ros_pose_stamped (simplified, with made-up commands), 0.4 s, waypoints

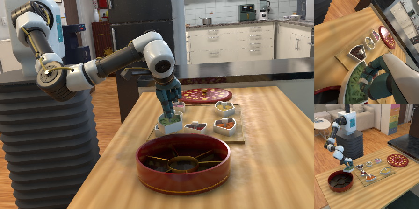R 465 -423 902, 15 -1 -99, 11 99 1, 7, tips 15 35 124, 24 57 125, 6 58 125, -10 42 56, -22 42 51. Base. Camera 365 -1365 1215, 7 96 -28, 99 -9 -8
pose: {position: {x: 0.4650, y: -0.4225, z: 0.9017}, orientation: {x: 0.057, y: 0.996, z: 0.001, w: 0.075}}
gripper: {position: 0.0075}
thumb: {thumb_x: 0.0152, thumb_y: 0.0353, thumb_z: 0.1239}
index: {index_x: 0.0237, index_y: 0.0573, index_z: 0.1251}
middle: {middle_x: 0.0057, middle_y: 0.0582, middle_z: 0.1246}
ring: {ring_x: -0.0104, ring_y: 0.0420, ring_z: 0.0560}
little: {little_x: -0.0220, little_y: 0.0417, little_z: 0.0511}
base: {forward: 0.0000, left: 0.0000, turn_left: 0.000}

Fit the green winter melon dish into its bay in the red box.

pose: {position: {x: 0.4122, y: -0.5246, z: 0.8981}, orientation: {x: 0.030, y: 0.997, z: 0.004, w: 0.067}}
gripper: {position: 0.0000}
thumb: {thumb_x: 0.0163, thumb_y: 0.0482, thumb_z: 0.1194}
index: {index_x: 0.0220, index_y: 0.0492, index_z: 0.1223}
middle: {middle_x: 0.0060, middle_y: 0.0534, middle_z: 0.1222}
ring: {ring_x: -0.0106, ring_y: 0.0423, ring_z: 0.0558}
little: {little_x: -0.0216, little_y: 0.0417, little_z: 0.0510}
base: {forward: 0.0000, left: -0.0001, turn_left: 0.000}
